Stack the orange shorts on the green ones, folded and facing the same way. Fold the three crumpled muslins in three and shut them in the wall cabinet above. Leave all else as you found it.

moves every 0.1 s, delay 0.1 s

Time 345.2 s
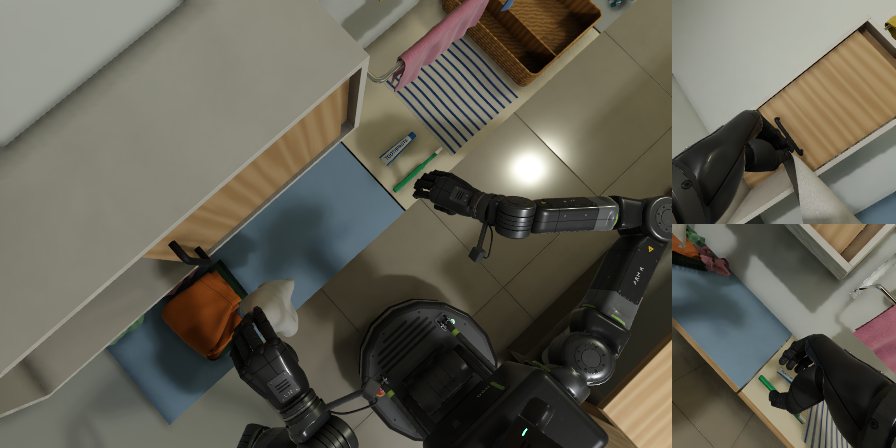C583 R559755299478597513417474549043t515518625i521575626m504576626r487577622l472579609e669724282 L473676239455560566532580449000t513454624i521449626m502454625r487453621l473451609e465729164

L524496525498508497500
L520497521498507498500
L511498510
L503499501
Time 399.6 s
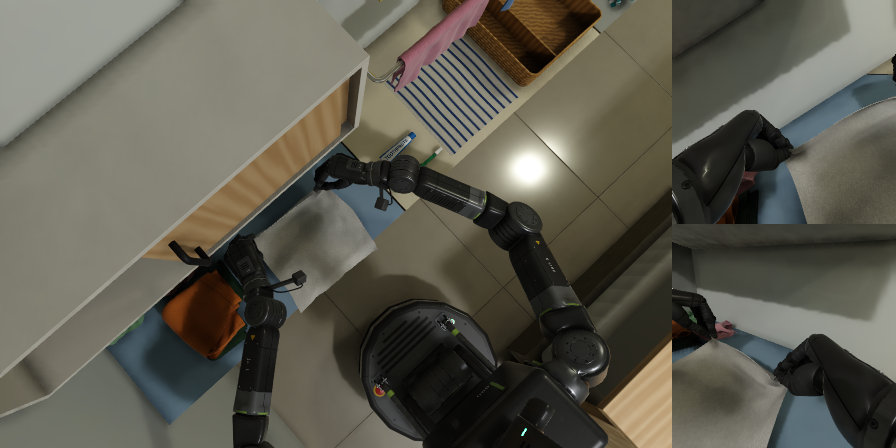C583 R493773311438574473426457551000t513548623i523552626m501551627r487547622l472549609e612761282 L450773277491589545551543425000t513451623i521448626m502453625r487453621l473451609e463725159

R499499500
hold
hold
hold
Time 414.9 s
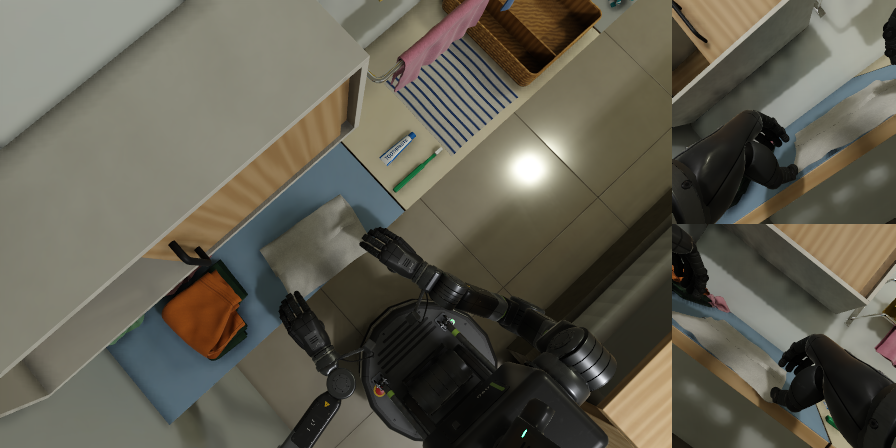C583 R526779272446574539440433543033t515523624i521571625m504571625r487572622l472573609e631802225 L481780237463574556541567438037t515479624i521427625m504427625r488427622l473424609e465748130

R500509497e505501497 L501509499500499500500
R498511499e508499506 L500511502
R499513500e510498510 L500512502
R499513500e510498509 L500512501
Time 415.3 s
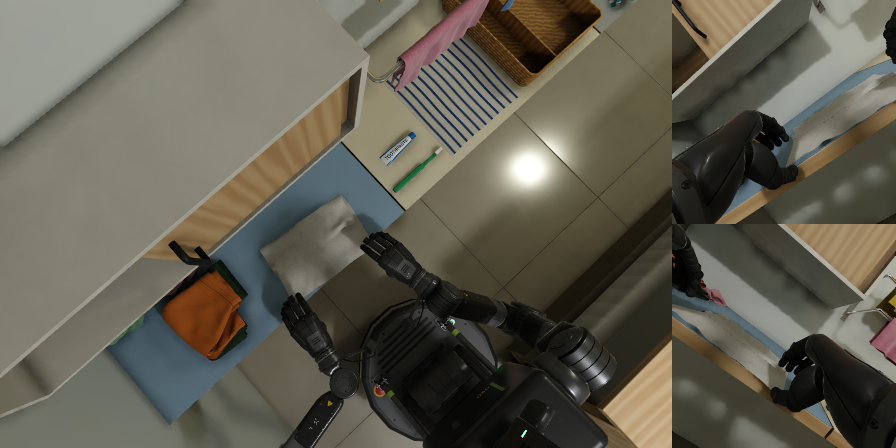C583 R526784270449574542443433548033t515523624i521571625m504571625r487572622l472573609e632802222 L482785236462574555542567439039t515480624i521426625m504426625r488426622l473424609e466750130

R499513500e508499506 L500512501
R500510500 L500509501
R501508500 L501508500
R501507500 L501507500
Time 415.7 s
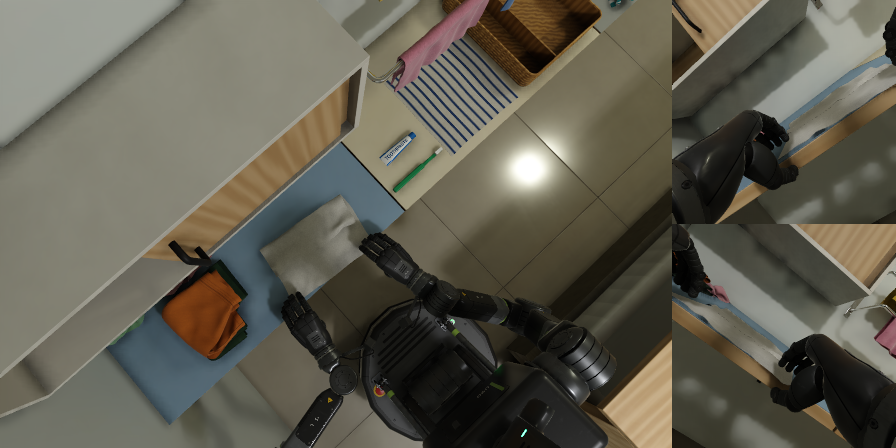C583 R526789270448574542443433547033t515523624i521571625m504571625r487572622l472573609e636802225 L482790236462574555542567439039t515480624i521426625m504426625r488426622l473424609e467753130

R501506500 L501505500
L500503500
hold
hold
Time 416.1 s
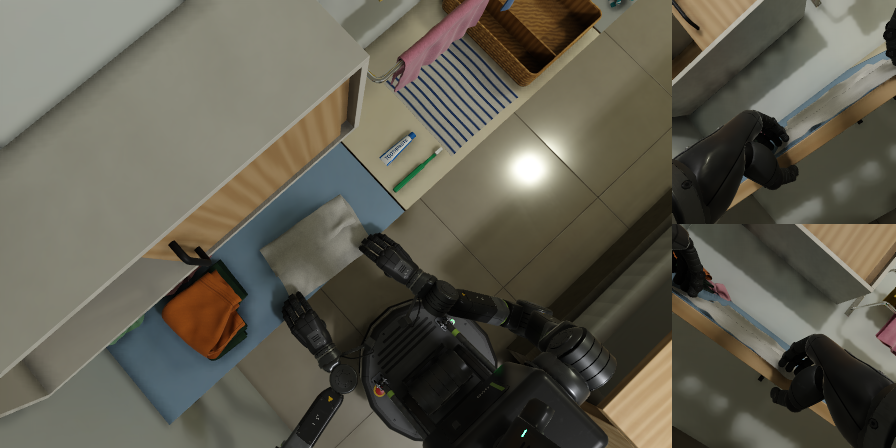C583 R526791270448574542443433548033t515523624i521571625m504571625r487572622l472573609e636802223 L482792236462574555542567439039t515480624i521426625m504426625r488426622l473424609e467754130

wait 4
R500499501
hold
L501499500
hold
Lm500501500
R501500500 L502500499
Rt500501500i500501500r500499500 L503500498t500498500i500502500m500502500r500502500l500502500
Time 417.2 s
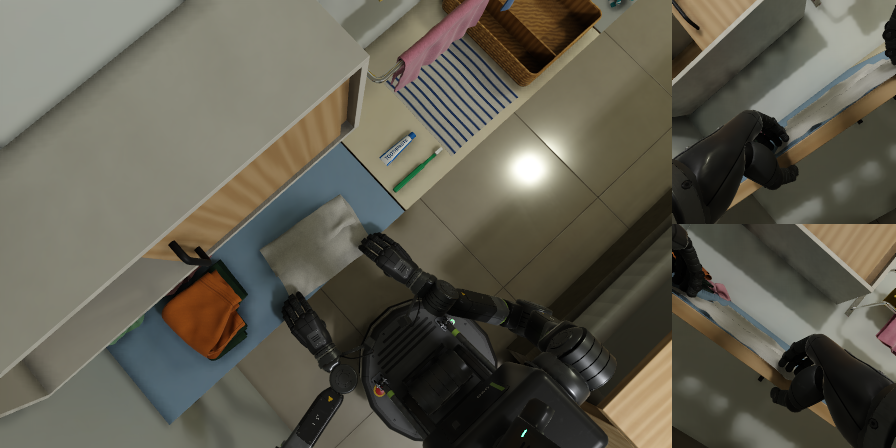C583 R526791270448574542443433547033t515523624i521571625m504571625r487572622l472573609e636802224 L482792236462574555542567439039t515480624i521426625m504426625r488426622l473424609e467754130

Ri500499500 L503500497t501495500m500501500r500505500l500505500
R501499499i500498500m500499500l501499500 L504499497t500498500m500502500r500503500l500501500
R502499499t501505499 L505499496t500497500r500504500l500504500
Rt500501500m500499500r500499500 L506499495t500493498i500504499m500503499r500504500l500504500
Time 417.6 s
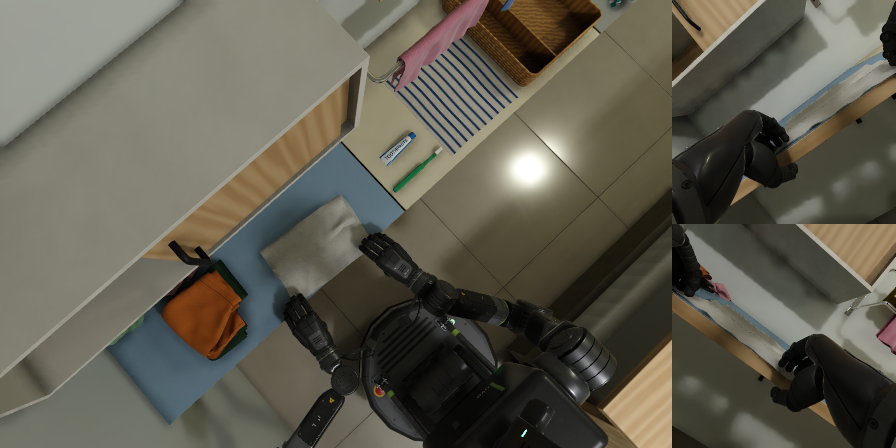C583 R526791270448574542443433548032t515523624i521571625m504571625r487571622l472573609e636802223 L483792235462574555542567439035t515477624i521427625m504427625r488429622l473427609e467754130

Rt500504499i500499500r500495500l500495500 L506498493t500500499i500501500m500501500r500501500l500502500
R501498499t500498500m500499500r500499500l500499500 L507497493t500495499i500503500m500502500r500502500l500502500
Rl500501500 Lt500502501i500500501r500498500l500498500
Lt500500501i500501500r500501500l499502500
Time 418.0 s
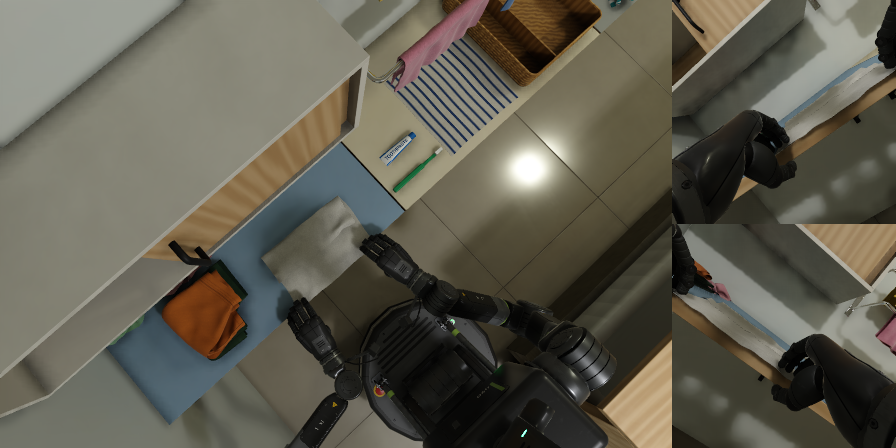C583 R526791270448574542443433547028t515527624i521569625m504570625r487568622l473570610e637802223 L485791232462574555542567439030t515474623i521429625m504429625r488432622l473430609e468755128

Lt501494499i500504499m500503499r500503500l499503500
Lt500502500i500501500m500501500r500499500l500499500
L501499500r500497500
hold
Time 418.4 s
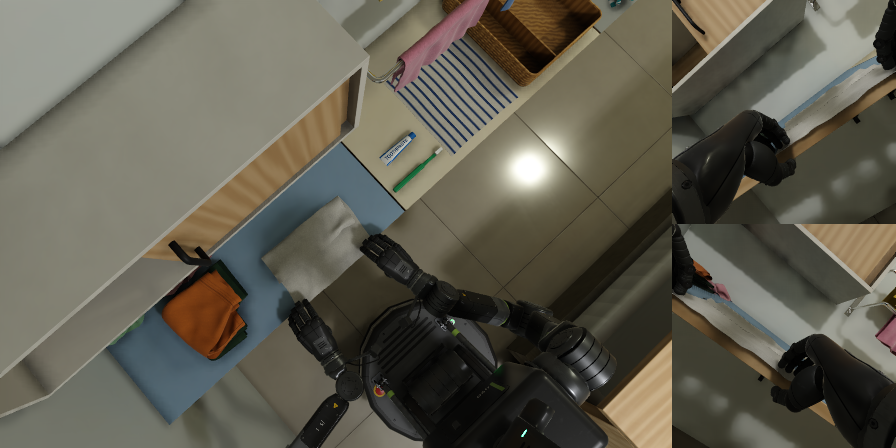C583 R526791269448574542443433547030t515524624i521569625m504569625r487570622l473572610e637802223 L485791232462574555542567439025t516471623i521431625m504431625r488433622l472431609e468755128

hold
L501500500
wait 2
L499497502
L498494504
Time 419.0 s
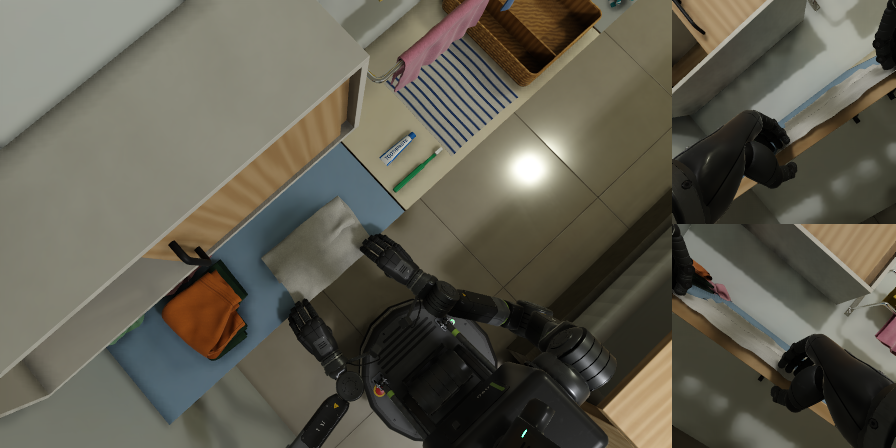C583 R526791269448574542443433547030t515524624i521569625m504569625r487570622l473572609e637802223 L486791232462574555542567439031t515476624i521430625m504430625r488430622l473429609e468755128

L496495506
L496499506
L497502504
L499504502
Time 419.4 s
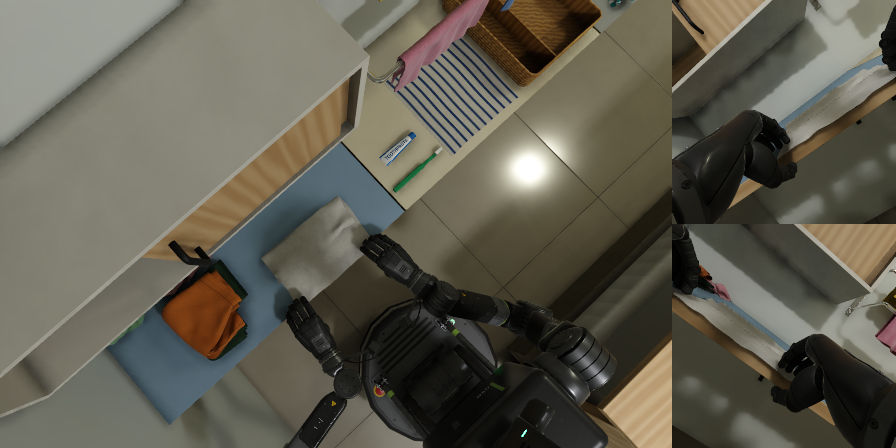C583 R526791269448574542443433547030t515524624i521569625m504569625r487570622l473572609e637802223 L484790234462574555542567439030t515476624i521430625m504430625r488430622l473429609e467754129

L501503500
L502501498r500501500l500501500
L503501497t500496500i500503500m500502500r500506500l500505500e499498501
L503501497t500499501i500502500r500501500l500501500
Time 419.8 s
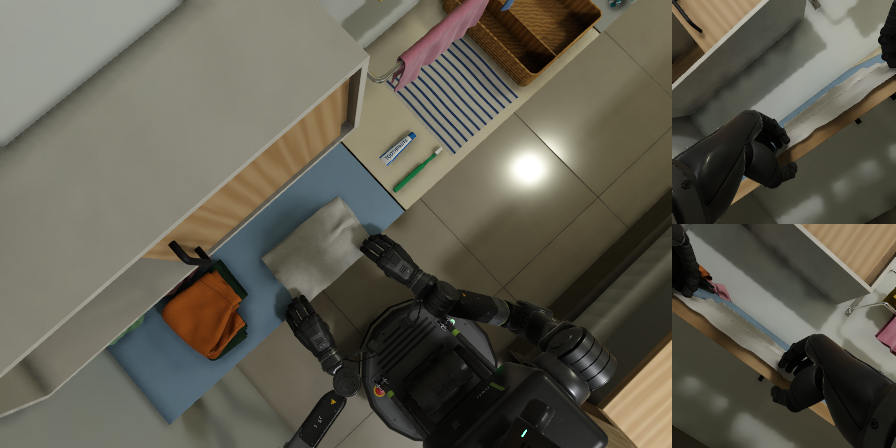C583 R526791269448574542443433547030t515524624i521569625m504569625r487570622l473572609e637802223 L484791235462574556542567439031t515476624i521430626m504430625r488430622l473429609e468755129

L504500496t500497499i500503499m500502499r500504500l500504500
L505500495t500501500i500502499r500497500l500498500
Lm500502500
L502500499m500502500l500497500
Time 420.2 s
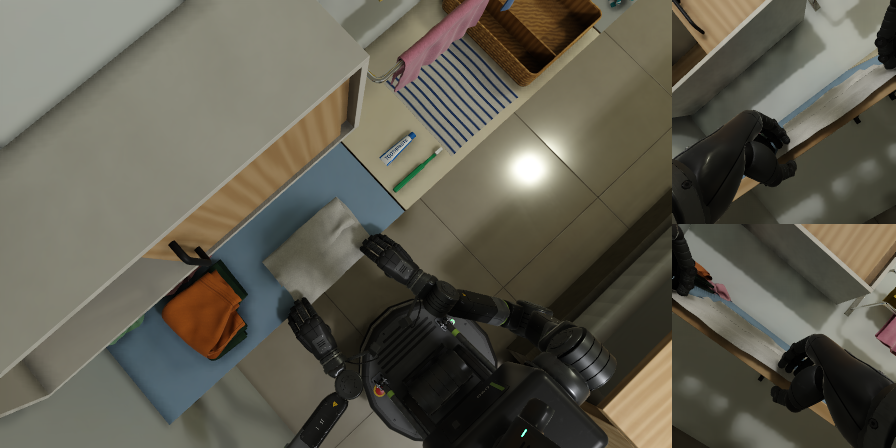C583 R526791269448574542443433547030t515524624i521569625m504569625r487570622l473572610e637802223 L485791233462574556542567439028t515473624i521431625m504430625r488434622l473432610e468755129

Li500502500m500503500
hold
Rt500502500i500498500m500498500r500497500l500498500 Lt500498500i500502500m500504499r500503500l500502500
R500498501i500499500m500499500l500497500 L500499501i500501500m500502500r500506500l500505500
R499497501t501509498i500496499m500498499r500495500l500495500 L500498501t501491498i500504499m500503499
R499496501t500503500i500496500m500496500 L500497502t500497500i500505500m500506500
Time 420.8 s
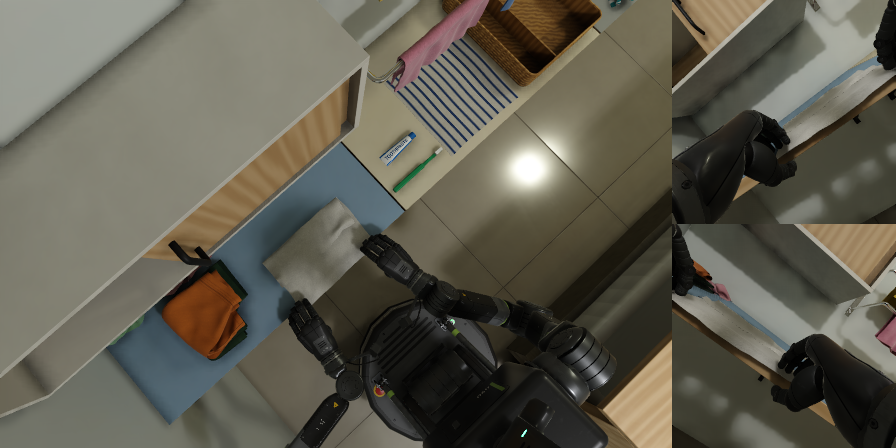C583 R526791269448574542443433547027t515526624i521568625m504568625r487567622l473570610e637802223 L485791233462574556542567439027t515473624i521432625m504431626r488434622l473432610e468755129

R499496501t500502501r500495500l500495500 L499496502t500496499i500503499m500502499l500502500
R499496502i500498501m500496501 L499495502t501489497i500507498m501504498r500502500l500502500
R499496502t500503500i500496500m500496500r500495500l500495500 L499495502t500499501i500503500m500505500r500505500l500505500
R499496502t500504500i500495500m500495500 L500495502t499501502m500503501
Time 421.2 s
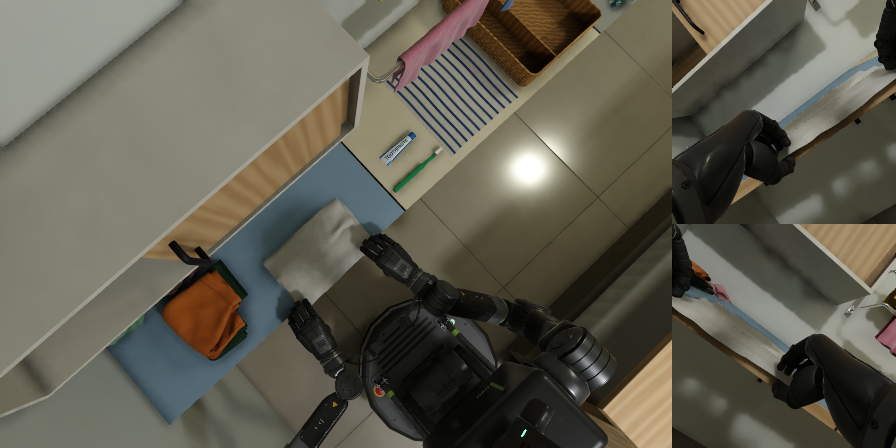C583 R525790270448574542443433547020t515529624i521564625m504564625r487562622l472564610e635802224 L485790233462574555542567439015t516466623i521437624m504435624r488437622l473435610e467754129

R499496501t500505500i500495500m500495500r500495500l500495500 L500495502t499503502i500501501m500503501r500505499l500505500
R499496501i500495500m500495500r500495500l500494500 L500495502t500497500i500503500m500505500r500506500l500506500
R499496501t500504500i500495500m500495500r500494500l500494500 L499496502t500495500i500504500m500505500r500505500l500506500
Rt499504500i500495500m500495500r500494500l500494500 L500497501i500504500m500505500r500505500l500506500
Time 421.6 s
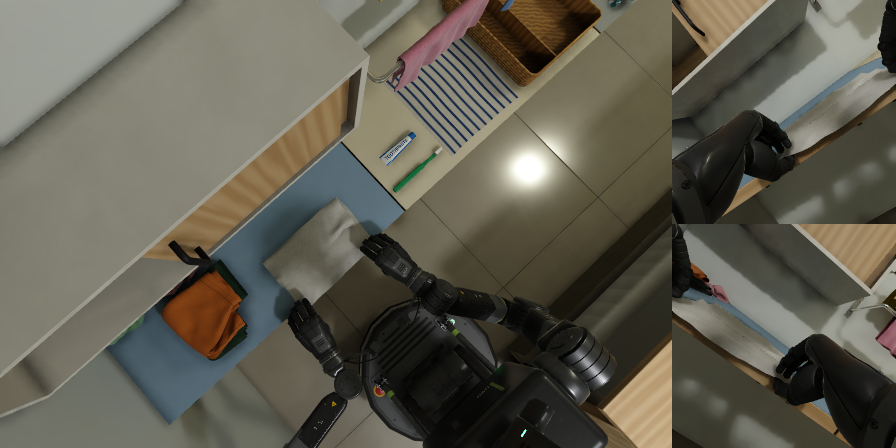C583 R525788271448574542443433547009t516534624i521558625m504558625r487556622l472558610e634802225 L484789234462574555542567439011t515466624i521440625m504440625r488444622l473442610e467753130

Rt499505500i500495500m500495500r500494500l500494500 Lt500496500i500504500m500505500r500506500l500506500
Rt500505500i500494500m500495500r500494500l500494499 Lt500496500i500504500m500505500r500505500l500505499
Rt500505500i500494499m500495500 Lt500496500i500504500m500505500r500504500
Rt500507500i500494499m500494500 Lt500495500i500504500m500505500
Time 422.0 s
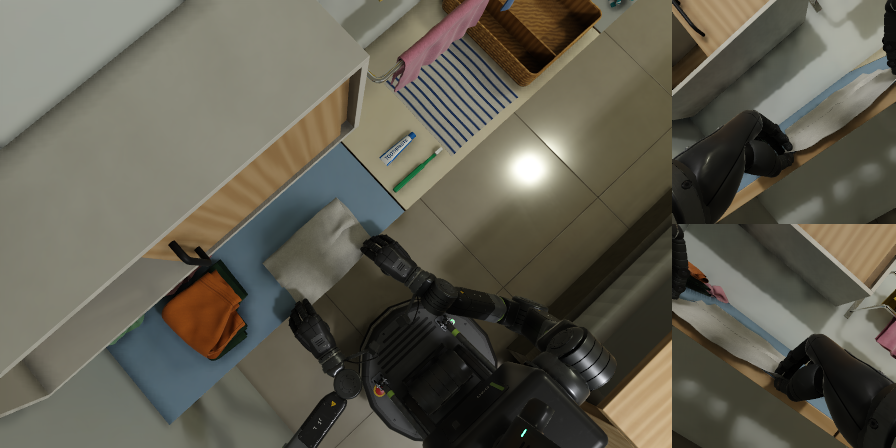C583 R524788271448574542443433547000t515538625i521552626m504552626r487549622l472551609e634802226 L484788234462574555542567439000t515460624i521445625m504447626r488451622l473449609e467753130

Ri500496499m500497499 Lt500494500i500505500m500506500
Rt501518494i499491497m501494497 Li500506499
Rt503530487i498485494m501491495 Li500508498
Rt504536482i498480491m501488494 Lt500484495i499510497m501506497
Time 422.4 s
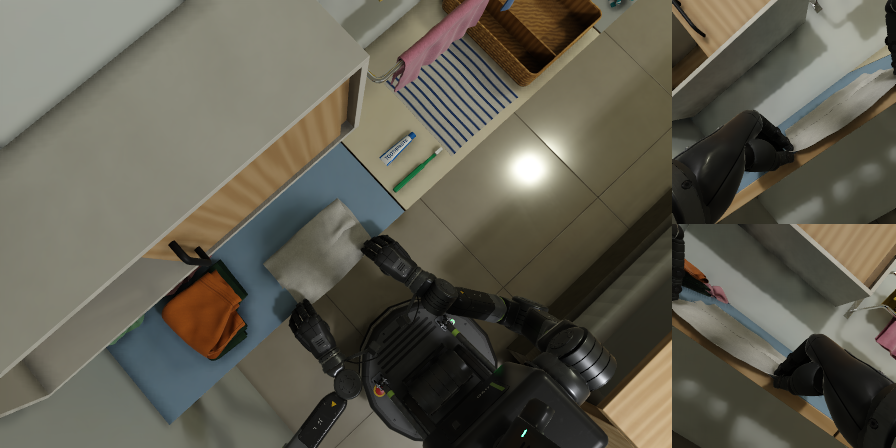C583 R524788271448574542443433547000t515539626i521550626m504550627r487547622l472549609e634802226 L484788234462574556542567439000t516460626i521446627m504450627r488453622l473451609e467753130

Ri497481491 Lt502472489i498516494m501509495
Lt504462482i497521491m501512493
R500501501500500500500
Rt505533484
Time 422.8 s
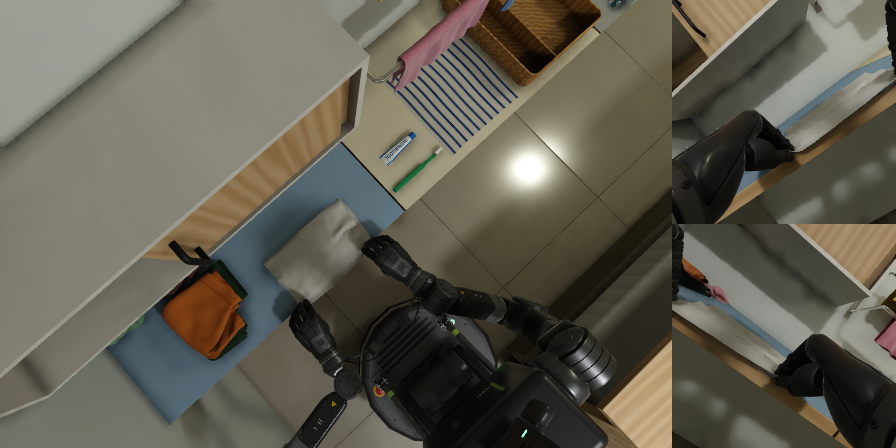C583 R524787271448574543443433547000t514543625i521550625m502549626r487547622l472549609e634802226 L484788234462574556542567439000t516458626i522448626m505451627r488453622l473451609e467753130

hold
hold
hold
R502496499497500497500 L502495499496500498500
R503491497495500494500 L503490498493500496500
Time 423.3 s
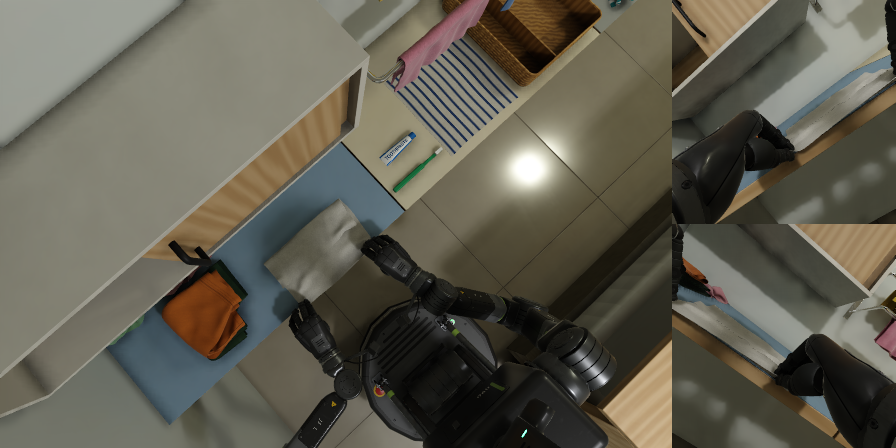C583 R524787271449574543443433547000t514543625i522550626m502548626r487547622l472549609e634802226 L484788234462574555542567439000t517458626i523447626m508450627r488453622l473451609e467753130

R504487497495500493500 L504486497493500495500
R505486496494500493500 L505486496493500495500
R505487495494500493500e484497514 L506487495492500495500
R505487495493500493500e483494521 L506487495491500494500
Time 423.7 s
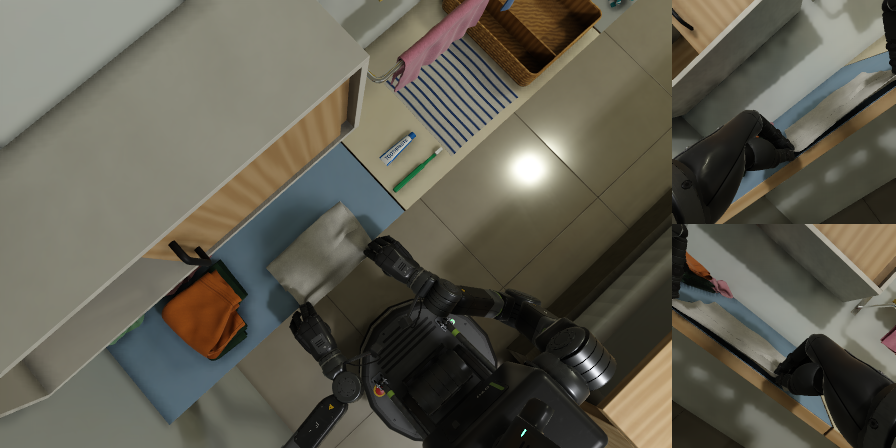C583 R526783269457583536436444552000t514545624i522551626m502546625r487547622l472549609e629801231 L486783232468583547547556432000t517458626i523447626m508451627r488453622l473451609e465749130

R505488495493500492500e482492526 L505488495491500494500
R505489495493500491500e479491523 L505488495491500494500
R505489495492500490500e478490523 L506489495490500493500
R506489494492500490500e477488525 L507489494490500493500
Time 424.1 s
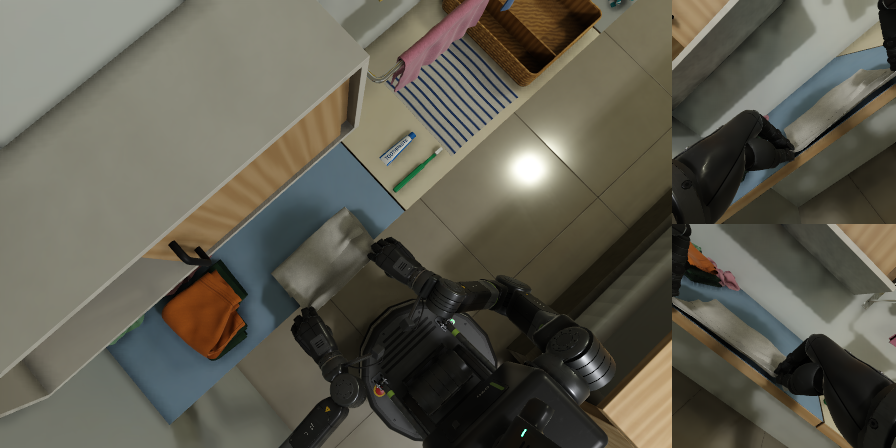C583 R528779266467590527430457558000t514545624i522551626m502546625r487547622l472549609e621798240 L488779230476591535551542425000t517458626i522448626m508451627r488453622l473451609e463744132

R507489494492500491500e477488521 L507490494490500493500
R506490494493500491500e479489518 L506490495491500494500
R504493496e487491512 L504493497494500496500
R502497498498500498500
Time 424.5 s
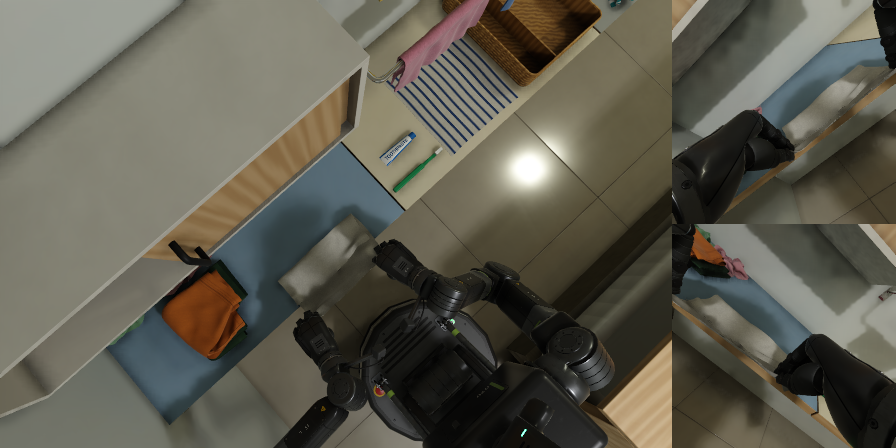C583 R531775264479596518426473561000t514546624i522551626m502546625r487547622l472549609e612794249 L491775227485596522555527421000t517458626i522448626m508451627r488453622l473451609e462738135

R502499499
hold
hold
hold
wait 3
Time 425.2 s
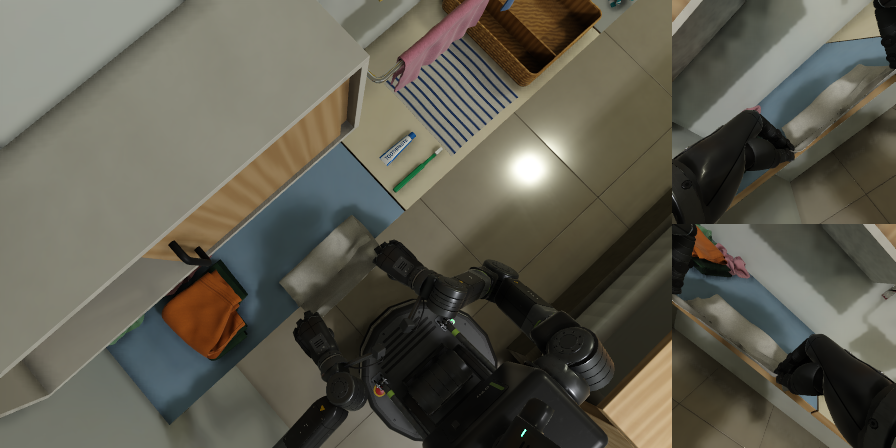C583 R531775263480597516426474562000t514546624i522551626m502546625r487547622l472549609e611793250 L491775227486597521555526420000t517458626i522448626m508451627r488453622l473451609e462737135

R501499500
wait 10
R504499497499500499500e500498504 L504498496498500499500
R506499494498500497500e499495508 L507498493497500499500
R505497495498500496500e497493510 L506497495496500498500
R502496499497500496500e494492511 L503497499496500497500
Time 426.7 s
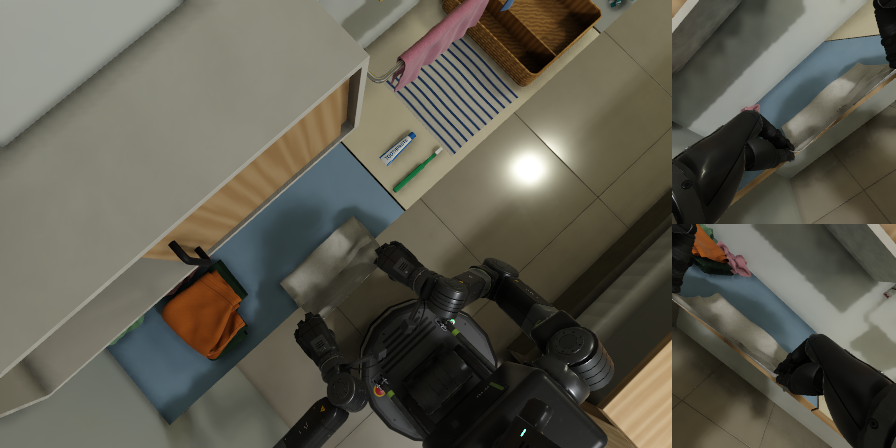C583 R532775262482597515425476562000t514546624i522551626m502546625r487547622l472549609e611792251 L492775225487597519555523420000t517458626i522448626m508451627r488453622l473451609e462737135

R498495504496500496500e489490513 L497495504496500497500
R494493508496500496500e486487516 L493492508495500497500
R490491511496500496500e485483519 L490490512495500497500
R489491513496500495500e485483517 L489491513495500497500
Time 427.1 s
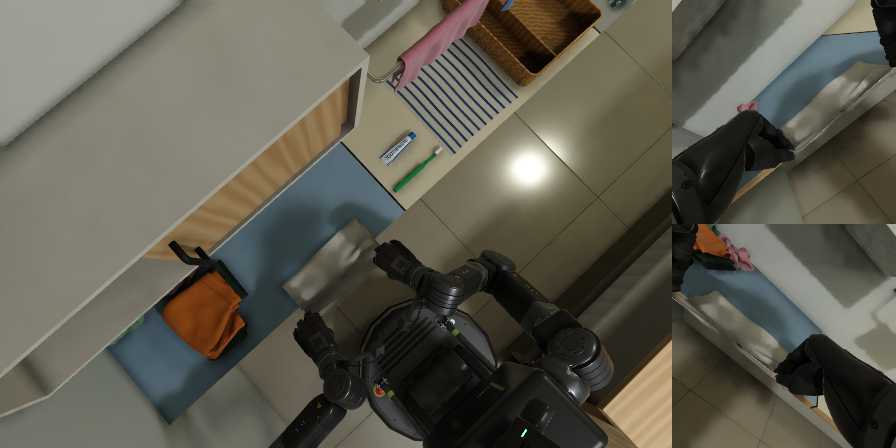C583 R531773263488599510424484563000t514546624i522552626m502546625r487547622l472549609e607788257 L491773227491599513556516419000t517458626i522448626m508451627r488453622l473451609e461735137

R489494513496500495500e487483516 L489494513495500496500
R490497512496500495500e491484516 L490497512495500496500
R490500512496500495500e493487512 L490501512494500496500
R490503512496500495500 L490503512494500496500
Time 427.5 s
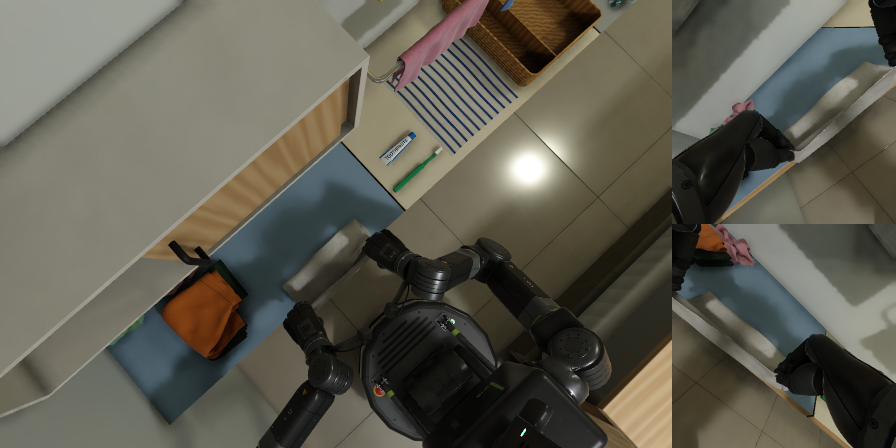C583 R527771268495600504423494564000t514546624i522552626m502546625r487547622l472549609e601780264 L487771232497600505557506418000t517458626i522448626m508451627r488453622l473451609e461732141

R490505512495500495500 L490504511495500496500
R491506511495500495500e494491507 L491506510495500497500e500497511
R492506509496500495500e497489510 L492506509495500497500
R494507508497500496500e498490509 L493507508495500497500
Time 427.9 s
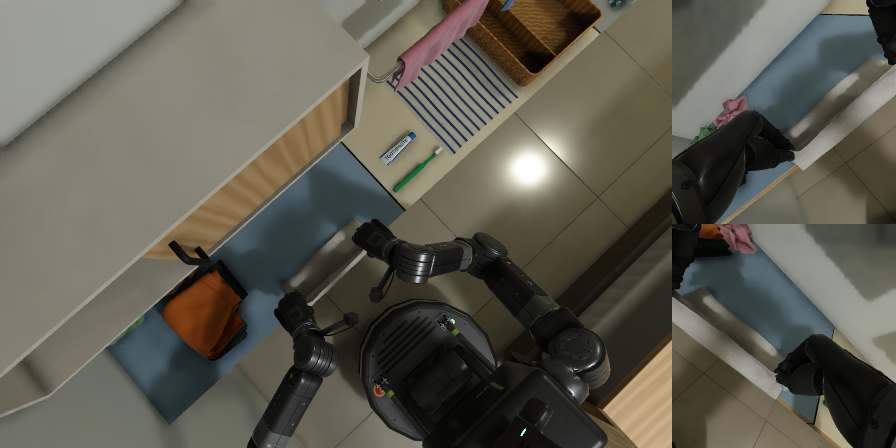C583 R522773273503600497423504564000t514546624i522552626m502546625r487547622l472549609e598776267 L482774237503600497557496418000t517458626i522448626m508451627r488453622l473451609e461731146

R495507507497500496500 L494507507495500497500
R495508507497500496500 L495509506496500497500
R495509506497500496500 L496509506496500497500
R496511505497500497500 L496511505496500498500
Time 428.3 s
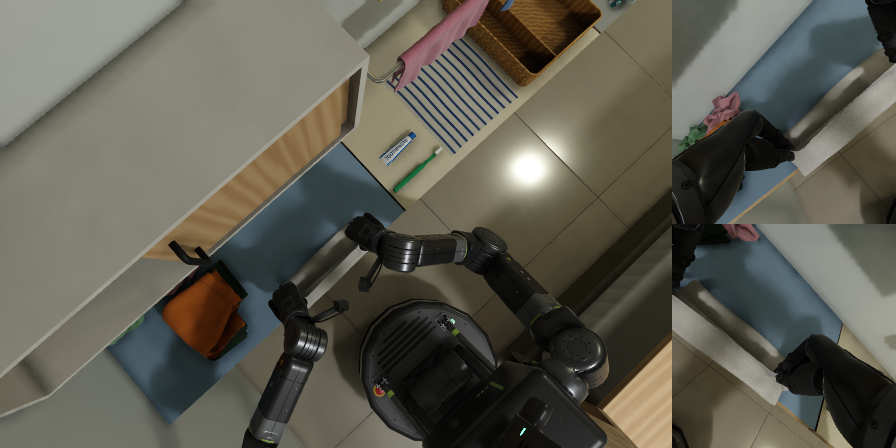C583 R520776276509599493424512563000t514546624i522552626m502546625r487547622l472549609e596773269 L480777239507599490556488418000t517458626i522448626m508451627r488453622l473451609e461731150

R497512504497500497500e499498501 L497512504496500498500
R498512503497500497500e500496503 L498512503496500497500
R499507502498500498500e500496503
L500501500
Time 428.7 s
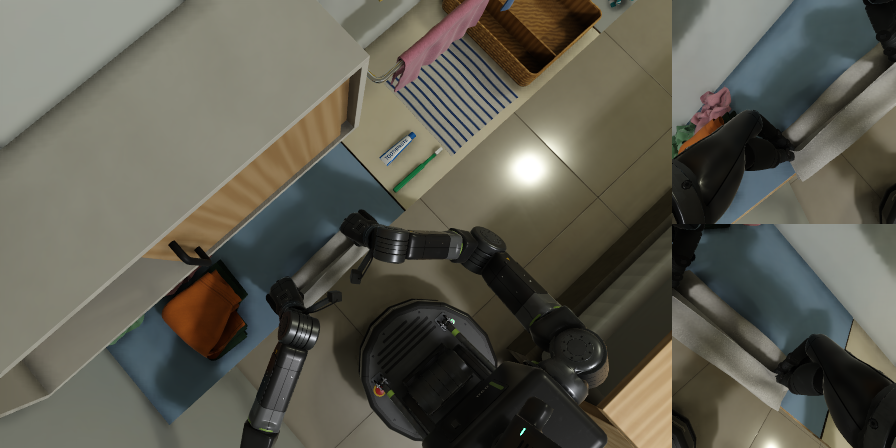C583 R518782278515598487424520562000t514546624i522552626m502546625r487547622l472549609e595772269 L478783242512598484555480419000t517458626i522448626m508451627r488453622l473451609e462733153

hold
hold
hold
hold
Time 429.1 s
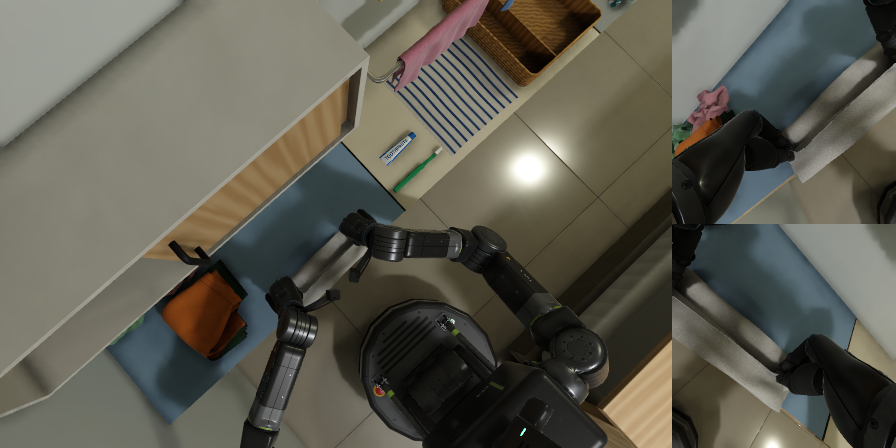C583 R518783278516598487425521562000t514546624i522552626m502546625r487547622l472549609e596772269 L478783242512598483555479419000t517458626i522448626m508451627r488453622l473451609e462733154

L500499500
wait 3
R501499500t504525487i497481491m502494496r500501500l500501501 L501499500t502467485i497519492m497510494r500499500
R500500501t503514494i498488495m502498498r500503500l500502501 L501500501500500501500t500479492i497513495m497507496l499499501
R500501501501500501500t501496499i499501499m501507500r500507500l500508501 L500500502t499498497i499501498m498497498r500493500l499495500
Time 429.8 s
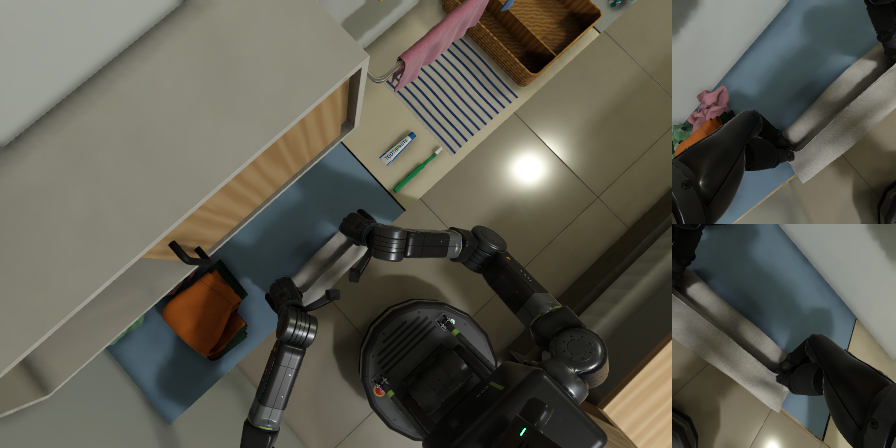C583 R518783278516598487425520562000t514547624i522552626m502546625r487547622l472549609e596772269 L478783242512598483555479419000t516458626i522448626m507451626r488453622l473451609e462733154

R499500501t501495501i499499499m501505500r500505500l500505500 L500500502501500501500t500499499i501503499m499498499r500497500l500497500
R499500501t500488501i500504499m501509501r501507500l500509500 L500500502t500505498i501498498m499493499r500493500l500493500
R498499502501500501500t500490502i499501499r500503500l501503499 L499500502t500502499i500499499m499495500r500497500l500496500
R498499503t500488500i499507498m501510500r500507500l500505499 L498499503501500501500t500508498i500493498m500491500r500493500l500494500
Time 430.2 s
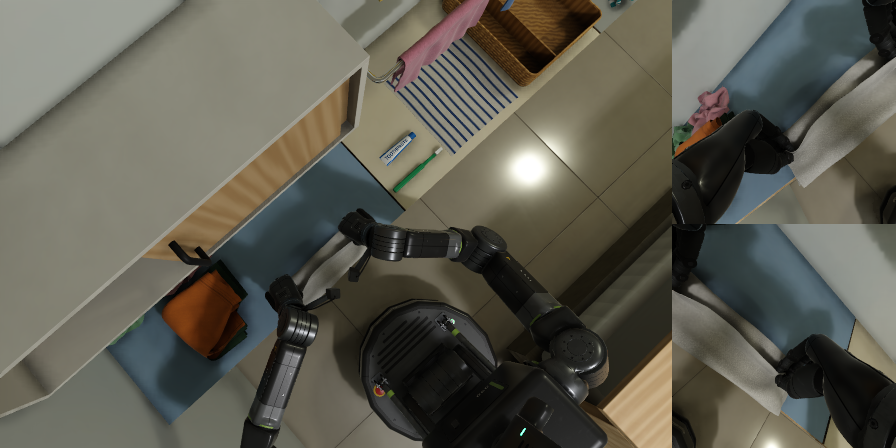C583 R517784279515598488424519563000t515541624i522555626m504553625r487553622l472556610e596772269 L477784243511598484556481419000t515460625i521447626m504448625r488447622l472446609e463734154

R498499503t500497500i499503500m500503500r500503500l500502500 L498499504t500504500i500496500m500496500r500497500
R497499503501500501500t500495500i500507501m500505500r500508500l500507500 L499499504t500507501i500492501m500493501r500492500l500492500
R497499503t500498500i500504501r500505500 L498499504501500501500i500495501
R496499504502500502500t500493500i500508500m500508500r500509500l500509500 L497498505503500502500t500508500i500491500m500492500r500491500l500491500
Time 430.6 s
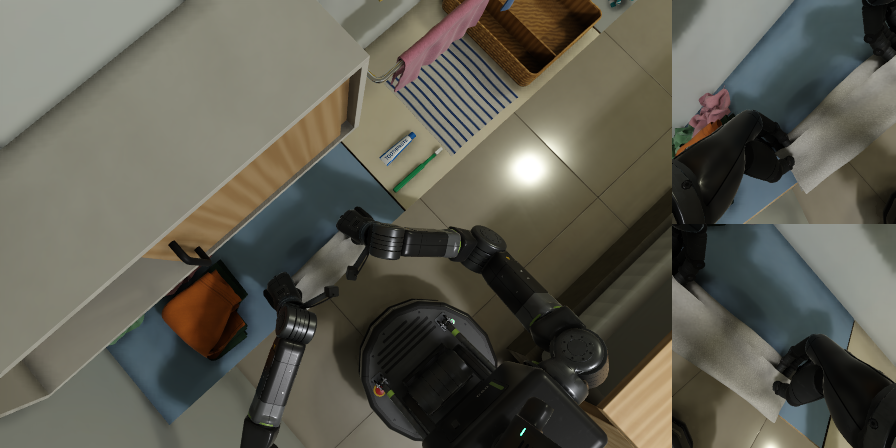C583 R515784280514598489424518563013t515532625i521560625m504561626r487560622l472562609e595772270 L476784244510598485556482419011t515466624i521440625m504440625r488441622l473439609e463734155

R495498505503500504500t500499500i500501500m500501500r500501500l500502500 L495497505504500502500t500502500i500499500m500499500r500498500l500498500
R495497506503500504500t500495500i500505500m500505500r500505500l500505500 L495497505504500503500t500505500i500495500m500495500r500495500l500495500
R496497506503500504500t500498500i500502500m500501500r500502500l500502500 L495497505504500503500t500503500i500498500m500498500r500498500l500497500
R498496504504500505500t500496500i500504500m500504500r500504500l500504500 L497496504505500503500t500504500i500496500m500496500r500496500l500496500
